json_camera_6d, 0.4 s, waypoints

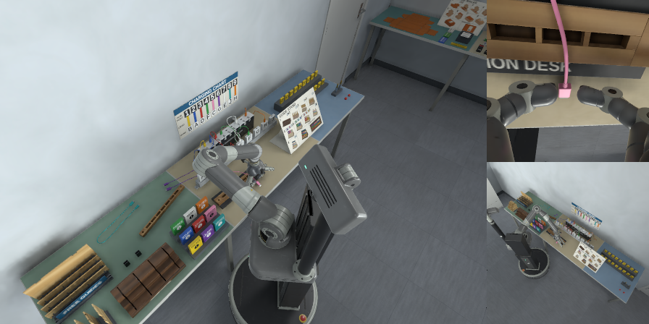R 84 115 1753, 11 64 76, 67 -62 42, 21, tips 0 -23 158, 30 121 161, 0 21 160, -30 125 157. Base. Camera 1442, 0 -65 -76
{"arm": {"position": [0.084, 0.115, 1.753], "rotation": [-0.738, -0.461, 0.493, 0.665, -0.620, 0.417], "gripper": 0.021, "thumb": [0.000, -0.023, 0.158], "index": [0.030, 0.121, 0.161], "middle": [0.000, 0.021, 0.160], "ring": [-0.030, 0.125, 0.157]}, "base": [0.000, 0.000, 0.000]}

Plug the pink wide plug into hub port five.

{"arm": {"position": [0.084, 0.122, 1.761], "rotation": [-0.748, -0.469, 0.470, 0.656, -0.629, 0.417], "gripper": 0.021, "thumb": [0.000, -0.023, 0.158], "index": [0.030, 0.124, 0.157], "middle": [0.000, 0.021, 0.160], "ring": [-0.030, 0.126, 0.156]}, "base": [0.000, 0.000, 0.000]}
